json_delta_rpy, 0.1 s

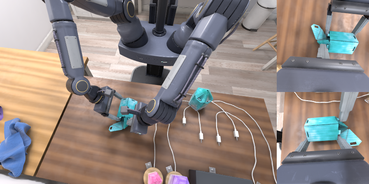R 518 -116 41, -2 59 -81, 100 4 0, 93. L 581 -50 66, 2 -50 -87, -100 -4 0, 0. Base. Camera 730 32 642, -46 -11 -88, -20 98 -2

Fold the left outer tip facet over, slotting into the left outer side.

{"right": {"position": {"x": 0.5, "y": 0.2, "z": -0.1}, "rotation": {"roll": 0.0, "pitch": 0.0, "yaw": -0.2}, "grip": 0.99}, "left": {"position": {"x": 4.2, "y": 3.1, "z": 8.6}, "rotation": {"roll": 0.5, "pitch": -0.9, "yaw": -1.6}}}
